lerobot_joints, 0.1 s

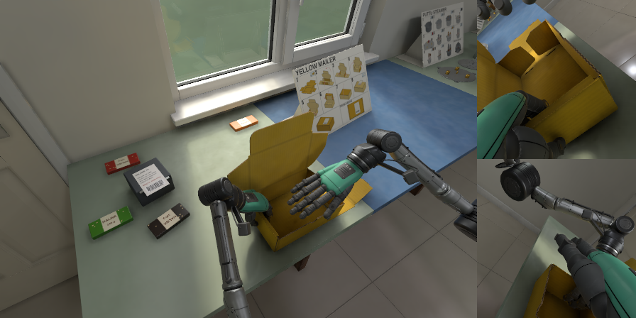R joints 52 28 -29 104 86 -84 -40, 486 -32 128, -1 27 -96, 2 96 27, 29, tips 56 104 75, 27 143 97, 4 152 104, -18 145 97, -40 123 85. L joints 58 16 -22 73 64 -98 -65, 584 110 33, 0 0 -100, 2 100 0, 8, tips 15 -48 122, 21 -71 125, 4 -71 124, -12 -71 120, -28 -72 109. Torso joints 168. Base. Camera 265 330 679, 63 -33 -70, -48 -88 -2
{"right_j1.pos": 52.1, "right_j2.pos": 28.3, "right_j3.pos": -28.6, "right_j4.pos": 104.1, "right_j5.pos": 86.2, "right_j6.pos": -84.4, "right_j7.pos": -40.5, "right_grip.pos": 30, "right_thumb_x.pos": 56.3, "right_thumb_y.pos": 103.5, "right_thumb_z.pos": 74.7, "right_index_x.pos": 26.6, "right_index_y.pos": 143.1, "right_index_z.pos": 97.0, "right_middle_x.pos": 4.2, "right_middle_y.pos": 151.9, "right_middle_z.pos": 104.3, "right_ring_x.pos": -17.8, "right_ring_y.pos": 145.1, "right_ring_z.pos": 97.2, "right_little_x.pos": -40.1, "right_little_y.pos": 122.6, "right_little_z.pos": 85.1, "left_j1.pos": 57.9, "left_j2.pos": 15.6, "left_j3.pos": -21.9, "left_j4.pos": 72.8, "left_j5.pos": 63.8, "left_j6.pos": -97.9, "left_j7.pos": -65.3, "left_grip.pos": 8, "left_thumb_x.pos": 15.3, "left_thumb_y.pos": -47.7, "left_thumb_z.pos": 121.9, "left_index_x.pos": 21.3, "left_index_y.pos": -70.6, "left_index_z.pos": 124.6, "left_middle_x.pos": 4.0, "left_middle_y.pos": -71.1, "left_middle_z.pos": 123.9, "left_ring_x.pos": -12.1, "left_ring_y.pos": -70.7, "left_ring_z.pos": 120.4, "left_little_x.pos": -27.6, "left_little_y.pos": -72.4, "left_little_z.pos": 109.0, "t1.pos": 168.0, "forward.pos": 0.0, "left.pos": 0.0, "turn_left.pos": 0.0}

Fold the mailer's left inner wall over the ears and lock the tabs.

{"right_j1.pos": 49.1, "right_j2.pos": 23.9, "right_j3.pos": -32.2, "right_j4.pos": 101.5, "right_j5.pos": 83.3, "right_j6.pos": -79.3, "right_j7.pos": -43.2, "right_grip.pos": 31, "right_thumb_x.pos": 55.1, "right_thumb_y.pos": 103.3, "right_thumb_z.pos": 75.3, "right_index_x.pos": 26.4, "right_index_y.pos": 143.1, "right_index_z.pos": 96.6, "right_middle_x.pos": 4.2, "right_middle_y.pos": 154.3, "right_middle_z.pos": 100.9, "right_ring_x.pos": -18.1, "right_ring_y.pos": 145.1, "right_ring_z.pos": 97.1, "right_little_x.pos": -40.1, "right_little_y.pos": 122.7, "right_little_z.pos": 85.0, "left_j1.pos": 57.9, "left_j2.pos": 15.6, "left_j3.pos": -21.9, "left_j4.pos": 72.9, "left_j5.pos": 63.8, "left_j6.pos": -97.9, "left_j7.pos": -65.2, "left_grip.pos": 0, "left_thumb_x.pos": 15.5, "left_thumb_y.pos": -56.2, "left_thumb_z.pos": 119.0, "left_index_x.pos": 21.3, "left_index_y.pos": -62.6, "left_index_z.pos": 122.6, "left_middle_x.pos": 4.1, "left_middle_y.pos": -68.6, "left_middle_z.pos": 123.4, "left_ring_x.pos": -12.0, "left_ring_y.pos": -69.3, "left_ring_z.pos": 120.0, "left_little_x.pos": -27.7, "left_little_y.pos": -72.2, "left_little_z.pos": 109.0, "t1.pos": 168.0, "forward.pos": 0.0, "left.pos": -0.1, "turn_left.pos": 0.0}
